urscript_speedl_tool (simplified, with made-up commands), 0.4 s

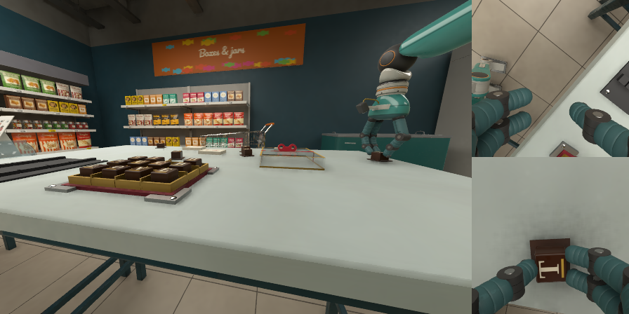R 409 59 440, -1 100 0, -7 0 100, 22, tips 0 -19 144, 12 20 146, -12 20 146. L -399 -42 142, -1 100 0, -39 0 92, 32, tips 0 25 145, 12 -24 147, -12 -24 146. Base. Head -8 10. Camera 91, 0 17 98, 100 0 0

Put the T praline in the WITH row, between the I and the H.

right: speedl(in_tool([0.059, -0.007, -0.117, 0.00, 0.00, -0.19]), a=5)
right: rq_move(240)
right: set_thumb([0.000, -0.003, 0.002])
right: set_index([0.000, 0.000, 0.000])
right: set_middle([0.000, 0.000, 0.000])
left: speedl(in_tool([0.000, 0.000, 0.000, 0.00, 0.00, 0.00]), a=5)
left: rq_move(191)
left: set_thumb([0.000, 0.000, 0.000])
left: set_index([0.000, 0.000, 0.000])
left: set_middle([0.000, 0.000, 0.000])
set_base([0.000, 0.000, 0.000])
set_head([0.00, 0.00])
